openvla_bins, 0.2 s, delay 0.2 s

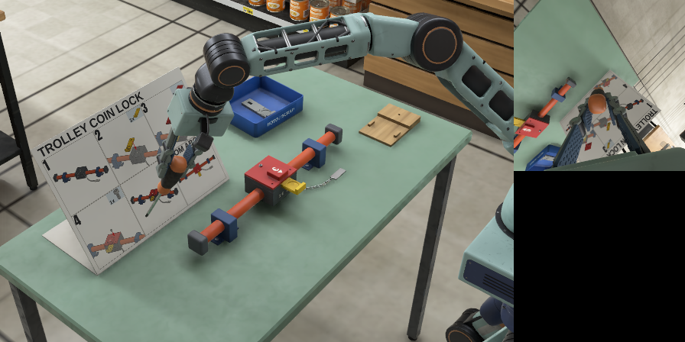R -157 -9 1397, -39 61 70, -87 1 -49, 29. Base. Camera 2025, -1 -78 -63

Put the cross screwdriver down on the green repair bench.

121 144 126 154 91 91 35 128 128 128
